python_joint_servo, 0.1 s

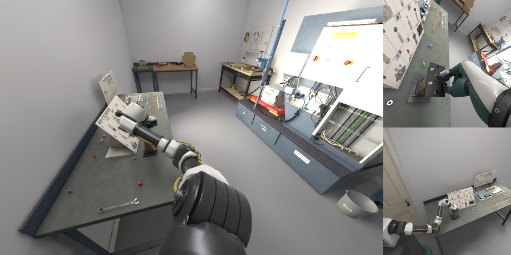R joints 26 49 87 9 -100 66, 434 -626 1037, 0 -3 -100, 17 -99 3, 0, tips 6 39 125, 25 53 126, 7 44 69, -10 42 61, -21 41 56. Torso joints 391. Base. Head -74 35. Camera 22 -91 1510, 21 -79 -58, -96 -27 1
arm.servo_j([0.447, 0.857, 1.514, 0.165, -1.749, 1.154])
arm.gripper.move(0.000)
arm.move_thumb(0.006, 0.039, 0.125)
arm.move_index(0.025, 0.053, 0.126)
arm.move_middle(0.007, 0.044, 0.069)
arm.move_ring(-0.010, 0.042, 0.061)
arm.move_little(-0.021, 0.041, 0.056)
torso.move(0.391)
base.move(0.000, 0.000, 0.000)
head.move(-1.300, 0.608)

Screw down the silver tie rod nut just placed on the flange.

arm.move_thumb(0.016, 0.046, 0.124)
arm.move_index(0.021, 0.045, 0.123)
arm.move_middle(0.007, 0.044, 0.068)
arm.move_ring(-0.010, 0.042, 0.062)
arm.move_little(-0.022, 0.041, 0.055)
head.move(-1.299, 0.608)
